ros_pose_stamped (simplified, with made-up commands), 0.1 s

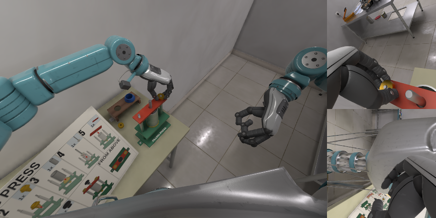R 255 -250 253, 19 63 -75, -94 34 5, 13, tips 17 27 106, 17 67 108, 6 43 74. L 459 -65 207, -1 -1 -100, -2 100 -1, 16, tips 24 -31 124, 24 -63 126, 6 -61 124. Base. Camera 111 -13 624, 56 -10 -82, -18 -98 0
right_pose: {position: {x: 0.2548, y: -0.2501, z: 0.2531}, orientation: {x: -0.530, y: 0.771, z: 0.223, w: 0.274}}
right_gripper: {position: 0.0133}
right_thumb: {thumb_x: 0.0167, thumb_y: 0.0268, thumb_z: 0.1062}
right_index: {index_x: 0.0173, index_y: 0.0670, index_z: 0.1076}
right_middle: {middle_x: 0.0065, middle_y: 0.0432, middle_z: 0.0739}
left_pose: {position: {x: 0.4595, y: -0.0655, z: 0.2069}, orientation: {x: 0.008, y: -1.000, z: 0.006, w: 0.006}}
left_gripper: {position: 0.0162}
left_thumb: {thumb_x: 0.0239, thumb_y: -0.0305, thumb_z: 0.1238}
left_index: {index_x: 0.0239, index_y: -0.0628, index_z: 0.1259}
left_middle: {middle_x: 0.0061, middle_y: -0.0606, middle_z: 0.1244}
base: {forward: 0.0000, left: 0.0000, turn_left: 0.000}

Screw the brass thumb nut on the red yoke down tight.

right_pose: {position: {x: 0.2551, y: -0.2502, z: 0.2530}, orientation: {x: -0.530, y: 0.771, z: 0.223, w: 0.274}}
right_gripper: {position: 0.0135}
right_thumb: {thumb_x: 0.0160, thumb_y: 0.0269, thumb_z: 0.1062}
right_index: {index_x: 0.0172, index_y: 0.0668, index_z: 0.1076}
right_middle: {middle_x: 0.0065, middle_y: 0.0432, middle_z: 0.0741}
left_pose: {position: {x: 0.4576, y: -0.0650, z: 0.2080}, orientation: {x: -0.001, y: -1.000, z: 0.003, w: 0.001}}
left_gripper: {position: 0.0152}
left_thumb: {thumb_x: 0.0240, thumb_y: -0.0290, thumb_z: 0.1238}
left_index: {index_x: 0.0250, index_y: -0.0629, index_z: 0.1259}
left_middle: {middle_x: 0.0061, middle_y: -0.0612, middle_z: 0.1239}
base: {forward: -0.0001, left: 0.0001, turn_left: 0.000}
